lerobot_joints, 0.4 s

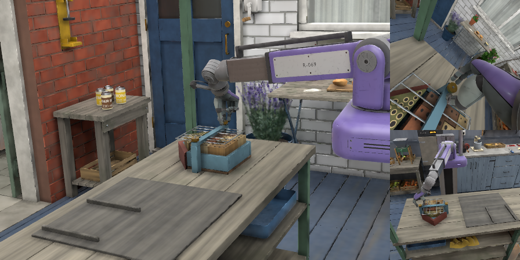R joints 21 81 152 -36 -70 78, 645 -338 128, -1 0 -100, 0 -100 0, 33, tips 15 24 122, 24 72 122, 6 72 123, -8 30 74, -18 32 67. Torso joints 710. Base. Camera -116 1520 674, 41 -87 -28, -91 -42 -5
{"j1.pos": 21.4, "j2.pos": 80.9, "j3.pos": 152.1, "j4.pos": -36.4, "j5.pos": -70.4, "j6.pos": 78.0, "grip.pos": 36, "thumb_x.pos": 14.7, "thumb_y.pos": 23.5, "thumb_z.pos": 121.9, "index_x.pos": 24.0, "index_y.pos": 71.8, "index_z.pos": 122.4, "middle_x.pos": 6.1, "middle_y.pos": 72.1, "middle_z.pos": 123.2, "ring_x.pos": -8.4, "ring_y.pos": 30.1, "ring_z.pos": 74.4, "little_x.pos": -18.1, "little_y.pos": 31.6, "little_z.pos": 66.6, "t1.pos": 710.0, "forward.pos": 0.0, "left.pos": 0.0, "turn_left.pos": 0.0}

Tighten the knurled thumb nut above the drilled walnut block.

{"j1.pos": 29.1, "j2.pos": 80.1, "j3.pos": 101.0, "j4.pos": -9.2, "j5.pos": -44.1, "j6.pos": 14.9, "grip.pos": 36, "thumb_x.pos": 14.8, "thumb_y.pos": 23.8, "thumb_z.pos": 121.7, "index_x.pos": 24.0, "index_y.pos": 71.8, "index_z.pos": 122.4, "middle_x.pos": 6.1, "middle_y.pos": 72.1, "middle_z.pos": 123.2, "ring_x.pos": -8.3, "ring_y.pos": 31.1, "ring_z.pos": 77.4, "little_x.pos": -18.2, "little_y.pos": 32.2, "little_z.pos": 70.7, "t1.pos": 709.9, "forward.pos": 0.0, "left.pos": 0.0, "turn_left.pos": 0.0}
